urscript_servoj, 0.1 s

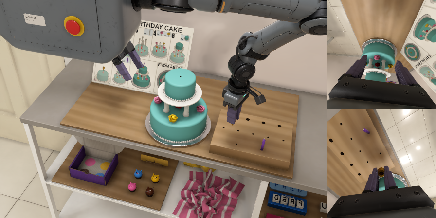R joints 67 75 -118 112 -43 -23 48, 269 -404 169, 0 0 -100, -94 34 0, 19. L joints 58 31 -95 96 -46 -8 44, 380 -2 207, -8 -51 -85, 99 -16 1, 80. Torso joints 729. Base. Camera -750 -444 1054, 73 21 -65, 28 -96 1
servoj([1.1610, 1.3147, -2.0588, 1.9586, -0.7475, -0.3986, 0.8425]) # right
rq_move(204) # right
servoj([1.0127, 0.5359, -1.6574, 1.6717, -0.7972, -0.1405, 0.7616]) # left
rq_move(38) # left
set_torso([0.729])
set_base([0.000, 0.000, 0.0000])

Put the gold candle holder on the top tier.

servoj([1.2256, 1.2994, -1.9970, 2.0697, -0.9135, -0.4224, 0.9925]) # right
rq_move(211) # right
servoj([1.0122, 0.5361, -1.6574, 1.6718, -0.7981, -0.1405, 0.7611]) # left
set_base([0.000, 0.000, -0.0003])
